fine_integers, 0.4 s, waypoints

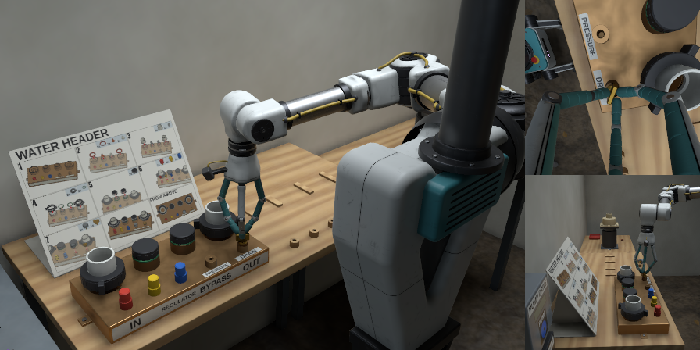R 521 -130 96, 0 0 -100, 76 -65 0, 10, tips 0 -11 199, 11 7 199, -4 10 200. Base. Camera -284 510 787, 67 -58 -47, -65 -76 1
52075,-12956,9603,-28545,-13094,-30,1034,0,-1078,19912,1123,710,19868,-400,986,19957,0,0,0

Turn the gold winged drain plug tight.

52028,-12950,10207,-18786,-25200,73,3778,0,-2536,19919,2389,1349,19872,-2134,1399,19951,-4,-14,-2
